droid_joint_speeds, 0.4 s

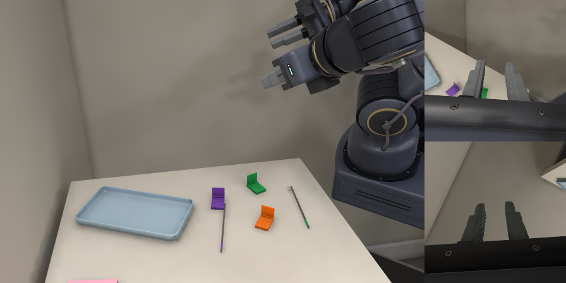R joints -57 16 9 126 74 -37 80, 348 131 246, 76 52 -39, -65 56 -52, 26. L joints 17 -39 -45 115 23 76 91, 199 410 253, 78 -35 -52, -34 -93 12, 26. Torso joints 438. Camera -82 991 471, 52 -72 -47, -82 -58 -2

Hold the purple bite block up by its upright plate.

[-0.20, 0.27, 0.06, -0.23, 0.33, -0.17, -0.83, 0.77, -0.06, 0.16, -0.12, -0.09, -0.12, -0.02, -0.11, 0.76, 0.000]
